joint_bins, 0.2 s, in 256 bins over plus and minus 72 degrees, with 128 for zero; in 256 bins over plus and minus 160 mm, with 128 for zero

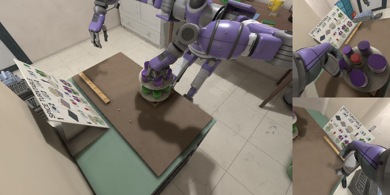R joints 145 75 -97 111 90 -65 17, 523 -288 204, 0 0 -100, 93 37 0, 50, tips 15 15 125, 24 79 126, 6 79 125, -10 40 66. L joints 147 54 -102 125 79 -61 46, 487 104 184, 0 0 -100, -86 51 0, 34, tips 15 -21 124, 24 -70 125, 6 -70 125, -11 -43 56. Torso joints 309. Base. Camera 845 431 652, -41 -47 -79, -73 68 -3

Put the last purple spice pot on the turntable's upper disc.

128 128 128 128 128 128 128 132 128 128 128 128 128 128 128 128 128 128 128 128 128 128 128 128 127 128 128 51 128 130 129 129 127 129 128 126 129 128 128 128 128 128 128 128
